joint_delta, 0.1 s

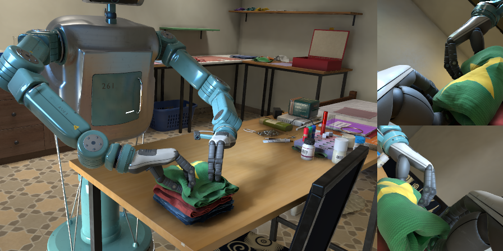R joints 99 34 -124 63 48 29 47, 706 -150 74, 39 47 -79, 51 60 61, 4, tips 16 40 123, 21 58 125, 4 59 125. L joints 73 12 -69 58 98 -13 -41, 706 -52 73, 40 -47 -79, -51 60 -62, 3, tips 16 -42 123, 21 -60 125, 5 -60 125. Torso joints 199. Base. Camera 1267 -648 440, -71 64 -28, 66 75 4

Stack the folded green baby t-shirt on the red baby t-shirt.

R501496500496500500503508t500490501i500506500m500505500 L502495504494502497495507t499511502i500497500m499496500 B500500500
